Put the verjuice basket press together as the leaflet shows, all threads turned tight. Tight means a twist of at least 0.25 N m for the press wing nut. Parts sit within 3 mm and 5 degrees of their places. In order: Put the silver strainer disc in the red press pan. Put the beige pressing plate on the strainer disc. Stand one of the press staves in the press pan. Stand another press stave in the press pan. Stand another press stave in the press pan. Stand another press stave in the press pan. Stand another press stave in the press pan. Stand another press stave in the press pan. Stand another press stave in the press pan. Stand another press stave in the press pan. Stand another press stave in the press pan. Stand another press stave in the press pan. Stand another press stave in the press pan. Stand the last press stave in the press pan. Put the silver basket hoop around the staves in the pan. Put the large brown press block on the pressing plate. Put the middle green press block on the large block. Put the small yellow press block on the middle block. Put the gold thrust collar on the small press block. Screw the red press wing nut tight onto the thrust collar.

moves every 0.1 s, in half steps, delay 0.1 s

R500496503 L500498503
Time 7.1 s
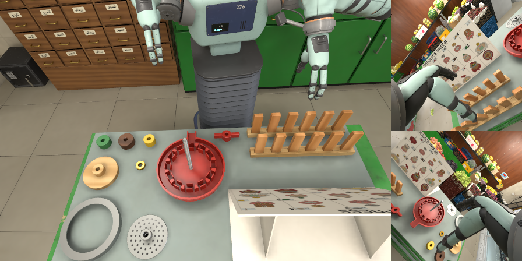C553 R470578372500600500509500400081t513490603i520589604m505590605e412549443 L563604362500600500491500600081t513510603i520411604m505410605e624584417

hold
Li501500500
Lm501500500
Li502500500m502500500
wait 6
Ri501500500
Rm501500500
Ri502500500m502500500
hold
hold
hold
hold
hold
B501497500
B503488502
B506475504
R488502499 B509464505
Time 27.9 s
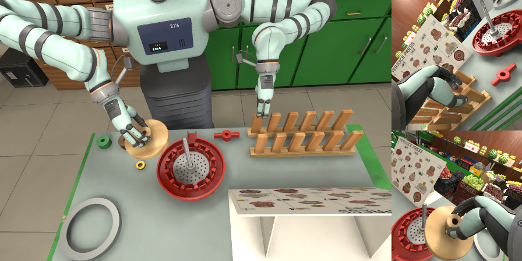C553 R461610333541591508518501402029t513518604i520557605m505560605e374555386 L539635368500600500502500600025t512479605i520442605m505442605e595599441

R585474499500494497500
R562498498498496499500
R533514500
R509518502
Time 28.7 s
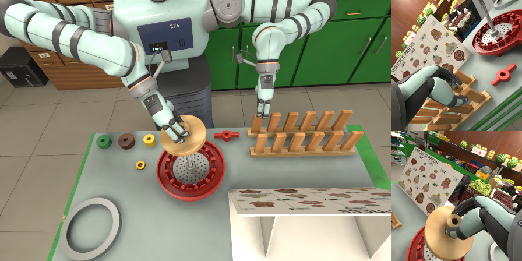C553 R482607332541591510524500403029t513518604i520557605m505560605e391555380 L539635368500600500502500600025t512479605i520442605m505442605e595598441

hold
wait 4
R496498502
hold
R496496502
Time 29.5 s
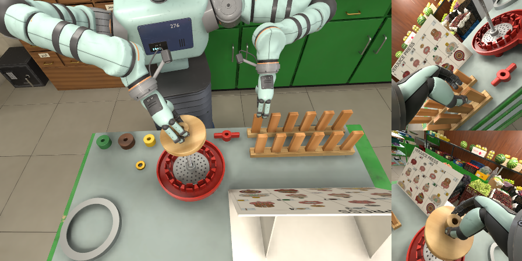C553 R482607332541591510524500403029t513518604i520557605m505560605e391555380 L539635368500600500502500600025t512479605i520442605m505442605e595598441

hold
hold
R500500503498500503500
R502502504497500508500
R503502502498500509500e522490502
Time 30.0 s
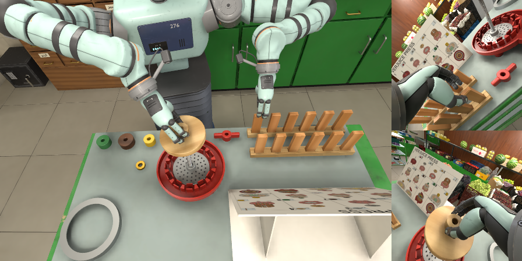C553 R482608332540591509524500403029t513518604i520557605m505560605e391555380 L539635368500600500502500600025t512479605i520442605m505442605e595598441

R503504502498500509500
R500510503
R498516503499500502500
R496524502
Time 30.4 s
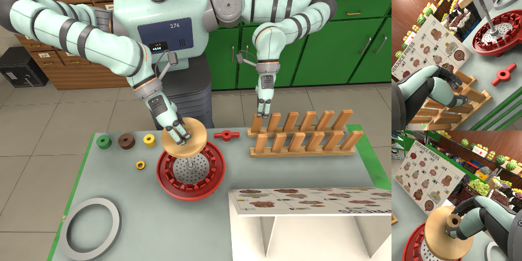C553 R483610332535593508524500403029t513518604i520557605m505560605e395553380 L539635368500600500502500600025t512479605i520442605m505442605e595598441

R496534502
R498550503
R499566504
R498572503
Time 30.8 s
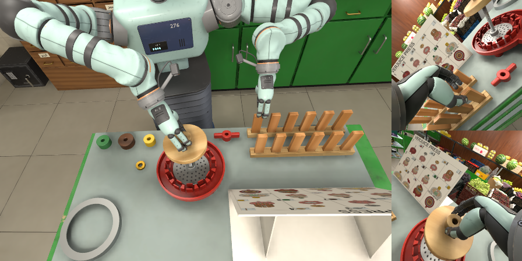C553 R483618332534594508524500403029t513518604i520557605m505560605e395556378 L539635368500600500502500600025t512479605i520442605m505442605e595598441

R496572502
R498574503
R498570503
R496554502
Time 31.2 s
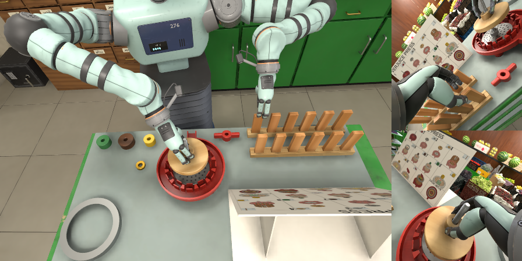C553 R483638332534594508524500403029t513518604i520557605m505560605e398567372 L539635368500600500502500600025t512479605i520442605m505442605e595598441

R498536503
R499516502
hold
hold
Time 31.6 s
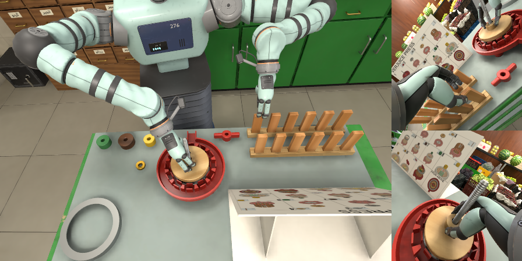C553 R483645332534594508524500403029t513518604i520557605m505560605e398570371 L539635368500600500502500600025t512479605i520442605m505442605e595598441

Rt501512498i499494499m501493498
Rt500504499i500498499m500498499 L496500502
R498494503t500499500i500501500m500501500 L497512500
Rt500499500i500502500m499501500 L497524500t500496500i500503500m500503500
Rt500499500i500502500m500502500 L497530500t500494500i500505500m500505500
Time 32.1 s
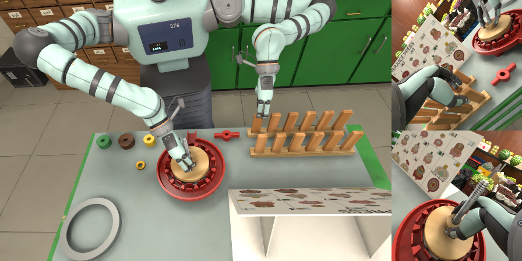C553 R483645332534594508524500403031t512516604i520558605m505561605e398570371 L539637368500600500502500600025t512479605i520442605m505442605e595599441

R496494502t500498500i500503500m500502500 L499528502i500505500
R496480502t500495500i500507500m500506500 L499516502500500500500t500495500i500506500m500505500
R494464501500502500500t500502500i500501500m501498500 Lt500495500i500506500m500505500
R471452495502514501500t501506500i500497500 Lt500495500i500506500m500505500
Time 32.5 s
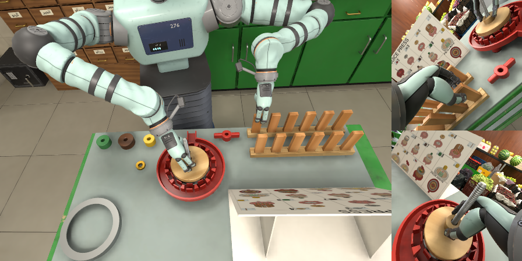C553 R483643332534594508524500403036t512514604i520562605m505564605e398569371 L539643367500600500502500600014t512474605i520447605m505447605e595603441

R446448488502530504500t500503500i500498500m501498500 Lt500495500i500506500m500505500
R434468484505546507500t500502500i500499500m500499500e492462519 Lt500497499i499502499m500501499
R432492482507556508500m500499500 L498494503t501492497i499503498m500502498
R435504482508558509500 L499482502
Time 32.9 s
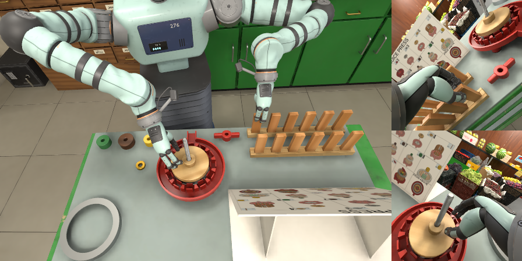C553 R472634329533594502497503400032t513517605i520561605m506562605e395560376 L539643368500600500502500600009t512472605i520451606m505450606e595603441

R434510484508560509500 L497462500500502500500t501490497i499505499m500504499
R432510482509562507500 L486436499500504500500t501492498m500505499
R431510481511562506500 L470418496500510500500
R431510481510560503500 L439424487500522500500
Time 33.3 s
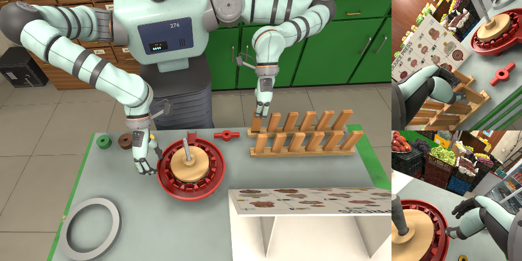C553 R459636325527596496459508409031t513517605i520561605m506561605e396558377 L538635367500600500503500600008t512471605i520451606m506450606e594599440

R431510481510560503500 L409440479500534500500
R431512481510560503500 L389458476500540500500
R432512482512562501500 L383472474500540500500e439524393
R432510482511560499500 L381482473500540500500
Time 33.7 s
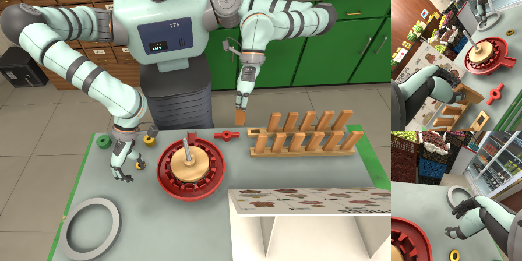C553 R444639320523597492423513438031t513517605i520561605m506561605e397560376 L520622363500600500526500597008t512471605i520451606m506450606e587598423

R432508482510560497500 L381488473499540502500
R432508482508560496500 L385490468499540502500
R432508482508558496500 L387490462499540502500
R432510482509560495500 L392490450499542502500e401524432
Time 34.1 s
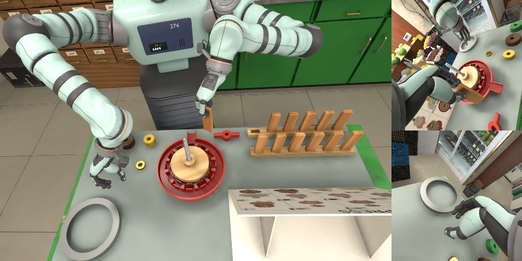C553 R430642315521597490404519481031t513517605i520561605m506561605e396564374 L494620356501600501554499584008t512471605i520451606m506450606e571601402

R434510484508560493500 L403490436499542502500e396524441
R434510484506558492500 L423492416499540502500
R434510484506558492500 L444496403498538503500
R435512482505560491500 L464514407498530503500
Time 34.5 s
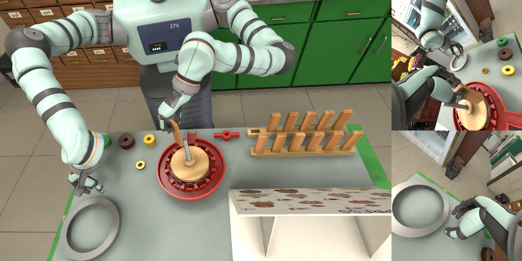C553 R413645310521597486408524532031t513517605i520561605m506561605e393572371 L472618338501600501580498560008t512471605i520451606m506450606e543604387

R438516484502558491500 L478530421496522502500
R443526488501548493500 L493534454
R452536490501534496500 L502530484497502500500
R472534496500518497500 L507516498
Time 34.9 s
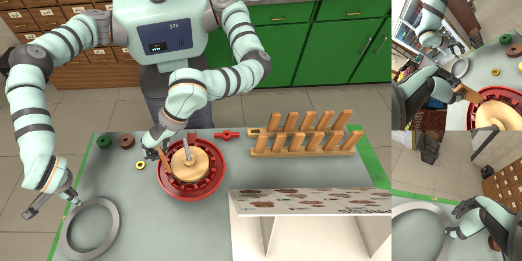C553 R401650306521596481428528563031t513517605i520561605m506561605e391580369 L466623325500600501588499548008t512471605i520451606m506450606e533606385

R492524501
R499512504499502502500
hold
R501496506500500500500
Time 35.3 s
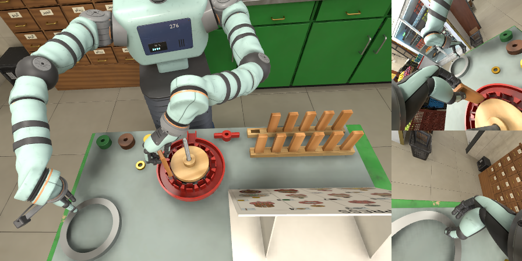C553 R397656305520596479434529569031t513517605i520561605m506561605e391585368 L467625324500600500588500548008t512471605i520451606m506450606e533607385

hold
hold
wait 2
R503496505
R505496507 L505498504
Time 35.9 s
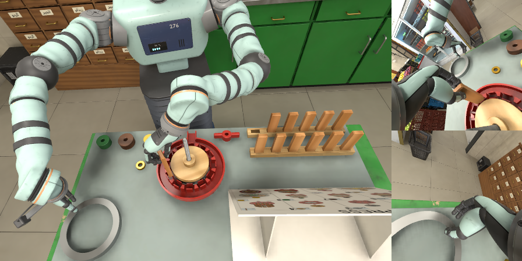C553 R397656305520596479434529569031t513517605i520561605m506561605e391585368 L467625324500600500588500548008t512471605i520451606m506450606e533607385

hold
hold
R502496504 L503498502500498503500
L504500501502496504500
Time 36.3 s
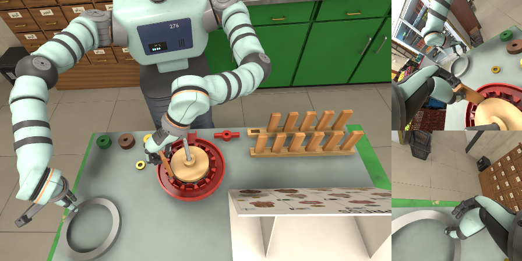C553 R397656305520596479434529569031t513517605i520561605m506561605e391585368 L467626324500600500588500548008t512471605i520451606m506450606e534607385

L504500501502494504500
L503502500500494503500
L502508501
L502514504499498502500
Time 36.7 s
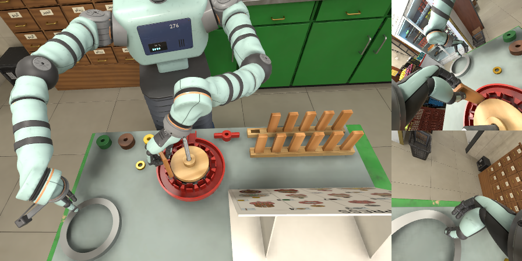C553 R397656305520596479434529569031t513517605i520561605m506561605e391585368 L468626324498600501586502552008t512471605i520451606m506450606e535609385

L502518504
L503522502500500500500
L502524501
L502522501
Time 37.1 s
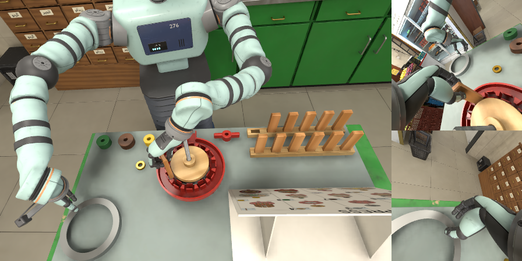C553 R397656305520596479434529569031t513517605i520561605m506561605e391585368 L468631324497600501585502552008t512471605i520451606m506451606e535612386

L503514502
L502506504
Lt502491498
hold
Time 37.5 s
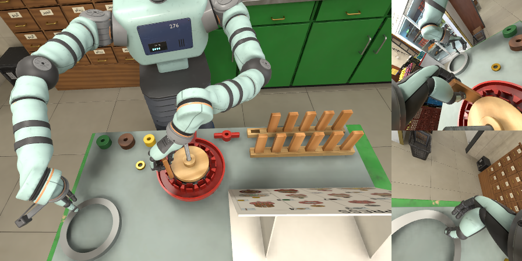C553 R397656305520596479434529569031t513517605i520561605m506561605e391585368 L468633324497600501585502552008t512471605i520451606m506451606e535613386

hold
L502492504
L502484504
L502486504
L500492503
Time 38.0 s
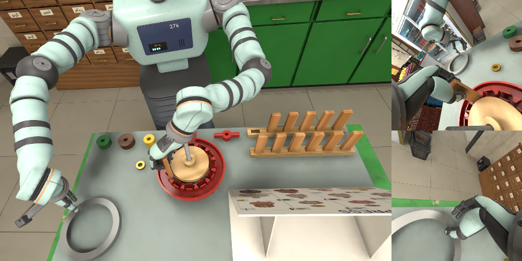C553 R397656305520596479434529569031t513517605i520561605m506561605e391585368 L468632324497600501585502552008t513471605i520451606m506451606e535612386

L499494502500500503500
hold
hold
hold
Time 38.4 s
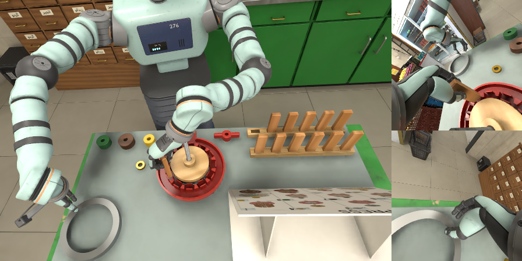C553 R397656305520596479434529569031t513517605i520561605m506561605e391585368 L467632324496600501585503552008t513471605i520451606m506451606e535612386

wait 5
L502498501501502498500
L500500500502504497500
L499506502
L500514503
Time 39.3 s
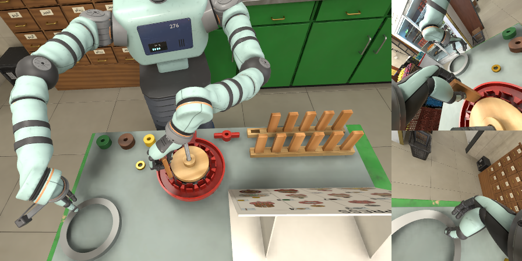C553 R397656305520596479434529569031t513517605i520561605m506561605e391585368 L467632323497600502586501551008t513471605i520451606m506451606e534612386

L502518504
L502520504
L502522504
L502520504
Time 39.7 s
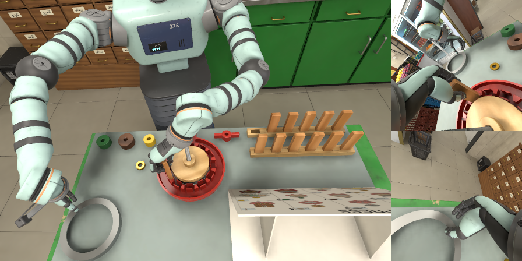C553 R397656305520596479434529569031t513517605i520561605m506561605e391585368 L467636323497600502586501551008t513471605i520451606m506451606e534614386

hold
hold
L502498501
hold
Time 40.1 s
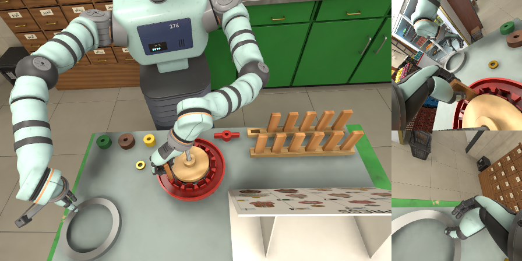C553 R397656305520596479434529569031t513517605i520561605m506561605e391585368 L467639323497600502586501551008t513471605i520451606m506451606e534616386

L502498504
hold
hold
Lt501493498i500503499m499503499
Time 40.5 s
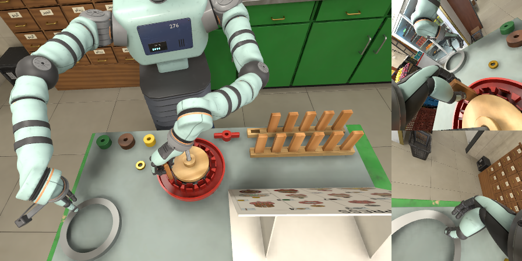C553 R397656305520596479434529569031t513517605i520561605m506561605e391585368 L467639323497600502586501551008t513471605i520451606m506451606e534616387

L502496501t500498500i500501500m500501500
Lt500501500i500499500m500499500
L502492504t500501500m500499500
L502476504t500502500i500498500m500498500
L503456502t500502500i500497500m500497500
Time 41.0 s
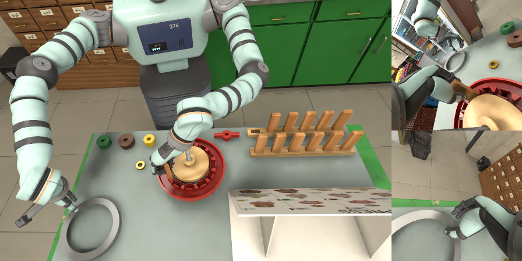C553 R397656305520596479434529569031t513517605i520561605m506561605e391585368 L468638323497600503586501551011t513473605i520450606m506449606e534616386

L517426495500492500500t500505500i500494500m500494500
L534408486498482499500t500507499i499492499m500493499
L569432471498468499500t500505499
L604468462500458500500i500497499
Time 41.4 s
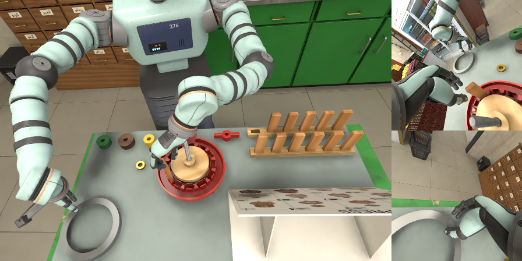C553 R397656305520596479434529569031t513517605i520561605m506561605e391585368 L473623320498600502581501559022t513478605i520444606m506443605e536607385

L622494484500456500500m500499500
L626508515498454499500
L622514543498454499500
L614514565500454497500
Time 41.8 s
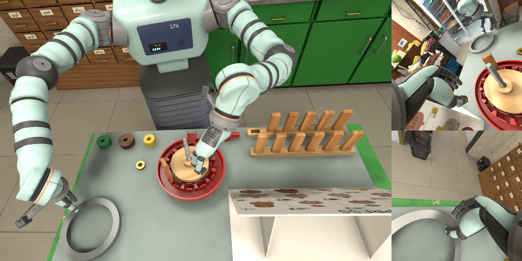C553 R397656305520596479434529569031t513517605i520561605m506561605e391585368 L499623319498600500556501583026t513480604i520442605m506441605e552606390

L607514577501454498500e598512570
L602514581501456498500
L601516582502456497500
L598524580502456497500
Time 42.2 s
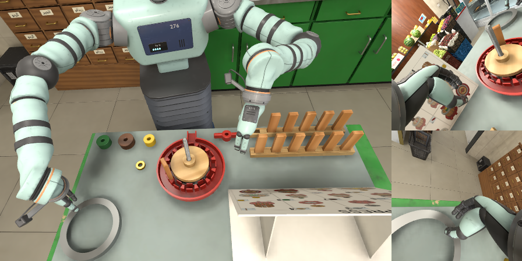C553 R397656305520596479434529569031t513517605i520561605m506561605e391585368 L523626335499600499524502597026t513480604i520442605m506441605e575608407

L579548565503466500500
L552568547503480500500t500497500i500502500m500502500
L527564524t500495500i500504500m500505500
L507544508501498498500t500495500
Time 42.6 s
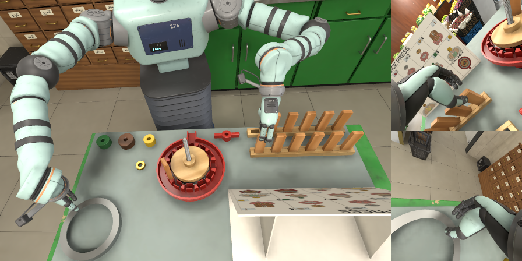C553 R398656306520596479434529569031t513517605i520561605m506561605e391586368 L538640348500600499503501600022t513478605i520443605m506443605e588610426

L499522502t500495500i500504500m500505500
Lt500496500i500504500m500505500
Lt500496500i500504500m500505500
Lt500496500i500504500m500505500
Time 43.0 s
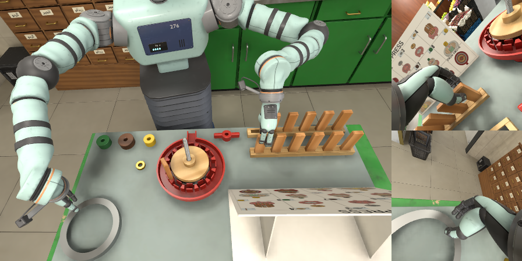C553 R397656305520596479434529569031t513517605i520561605m506561605e391585368 L538643347500600500502500600012t513473605i520448605m506449605e588611426

Lt500495500i500504500m500505500
L499494502t500500499i500505500m499500500
L499482502t500496499i499501500m499502499
L498464503t501492497i499501499m499503498
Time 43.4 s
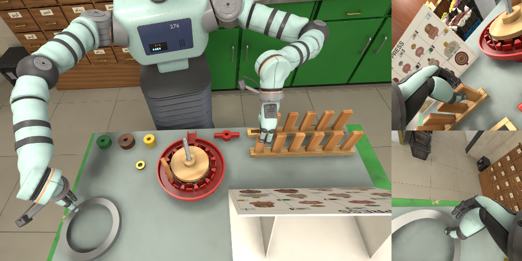C553 R398656305520596479434529569031t513517605i520561605m506561605e391585368 L538642348500600500502500600010t513473605i521451606m506451606e588611426

L481440508500506500500
L462424513500518500500t501492498i500502499m500504499
L436434523500536500500i499504499e485486473
L411452529500552500500
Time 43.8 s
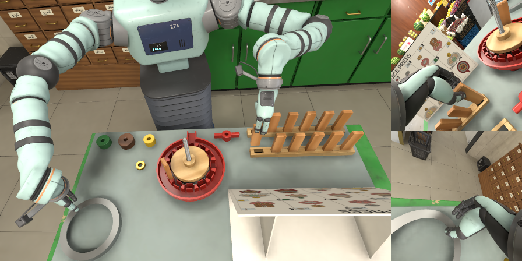C553 R398656305520596479434529569031t513517605i520561605m506561605e391585368 L533629349500600500512500599008t513471604i520449605m505451606e588605423

L399464527500558500500t500494498i499504499m500504498
L397472523502560501500
L395474514502560501500
L395474504500560503500
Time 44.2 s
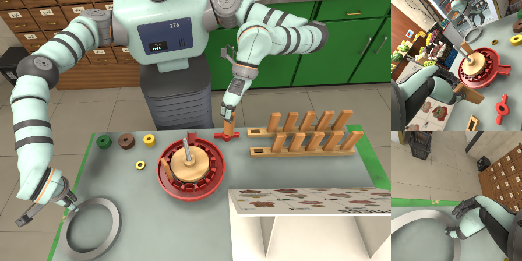C553 R398656305520596479434529569031t513517605i520561605m506561605e391585368 L508622354501600500558500581008t513472604i520450605m505451605e579605411

L395472491499560502500e424514425
L399472476500560500500e410512424
L404474460500560500500
L410474447499560502500
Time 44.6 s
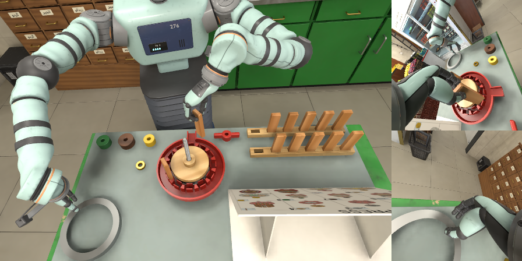C553 R397656305520596479434529569031t513517605i520561605m506561605e391585368 L486616349501600501588499547008t513472604i520450605m505451605e560606394

L415484440499560502500
L420500440499556502500
L436528449499546502500
L454550464497534500500
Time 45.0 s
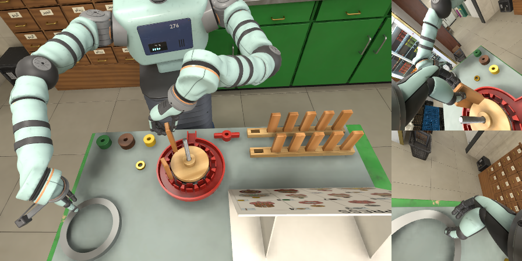C553 R397656305520596479434529569031t513517605i520561605m506561605e391585368 L470616337500600501599500510008t513472604i520450605m505451605e540603386

L476548481497518500500
L497534495497506500500
L506516502t499493498i500503499
hold
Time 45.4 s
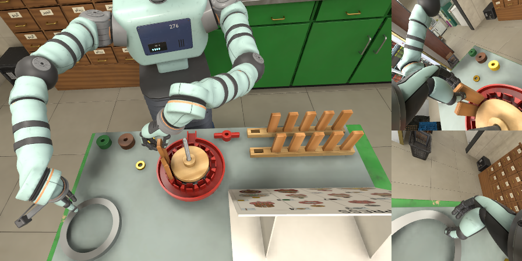C553 R397656305520596479434529569031t513517605i520561605m506561605e391585368 L465625333500600500600500497008t513472604i520450605m505451605e529606384

hold
hold
hold
hold
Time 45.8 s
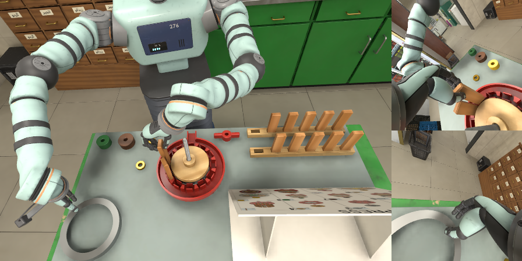C553 R397656305520596479434529569031t513517605i520561605m506561605e391585368 L465626333500600500600500498008t512472604i520450605m505451605e529607384

hold
L502498501500500503500
L500500500502502504500
L500500500502502504500
L500502500500502503500
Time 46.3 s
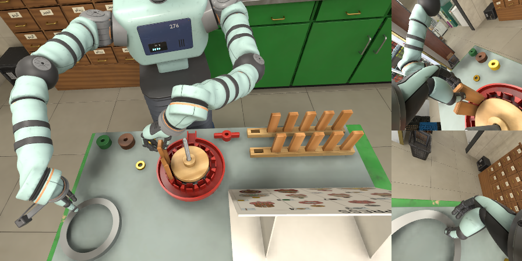C553 R397656305520596479434529569031t513517605i520561605m506561605e391585368 L465626332499600501600501497008t512472604i520450605m505451605e529607384

L500508503500502503500
L502514504
L502518504
L502520504
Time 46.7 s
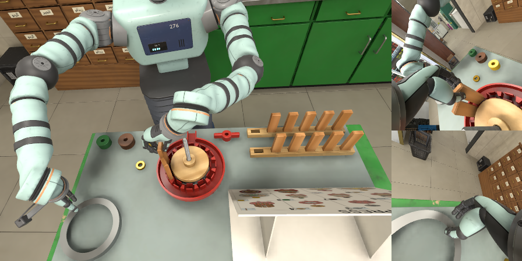C553 R397656305520596479434529569031t513517605i520561605m506561605e391585368 L465628332497600501600503496008t512472604i520450605m505451605e529609384

L502520504
L500518503
L502510501
hold
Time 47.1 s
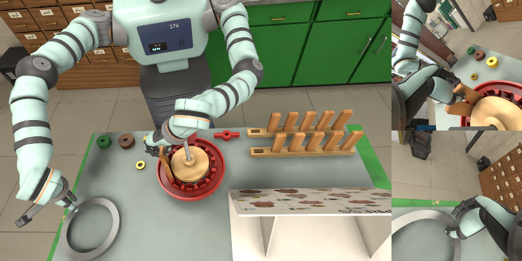C553 R397656305520596479434529569031t513517605i520561605m506561605e391585368 L465633332497600501600503496008t512472604i520450605m505451605e529612385

L502498504
hold
Lt500495499i499502499m500503499
L503496502t500498500i500501500m500501500
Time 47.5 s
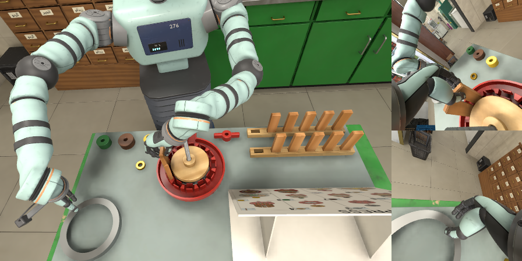C553 R397656305520596479434529569031t513517605i520561605m506561605e391585368 L465634332497600501600503496008t512471604i520451605m505451605e529612385

Lt500501500i500499500m500499500
Lt500501500i500498500m500499500
L500492503t500502500i500498500m500498500
L502478504t500502500i500497500m500497500
